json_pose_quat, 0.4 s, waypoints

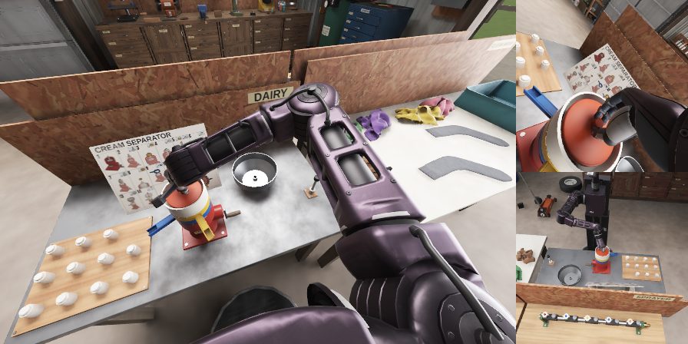R 466 99 258, 5 0 -100, 86 50 4, 10, tips 12 27 104, 19 51 105, 5 50 105, -9 36 47, -19 35 43. Base. Head -18 50. Camera 125 -25 682, 61 -20 -77, -31 -95 0
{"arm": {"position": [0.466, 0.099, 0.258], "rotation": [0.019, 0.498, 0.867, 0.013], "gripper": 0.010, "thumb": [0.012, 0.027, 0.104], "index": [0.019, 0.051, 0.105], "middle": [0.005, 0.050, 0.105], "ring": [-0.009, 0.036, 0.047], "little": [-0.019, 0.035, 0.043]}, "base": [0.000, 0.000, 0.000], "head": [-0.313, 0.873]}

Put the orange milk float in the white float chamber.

{"arm": {"position": [0.466, 0.098, 0.245], "gripper": 0.000, "thumb": [0.013, 0.039, 0.100], "index": [0.018, 0.045, 0.103], "middle": [0.005, 0.045, 0.102], "little": [-0.018, 0.035, 0.043]}}
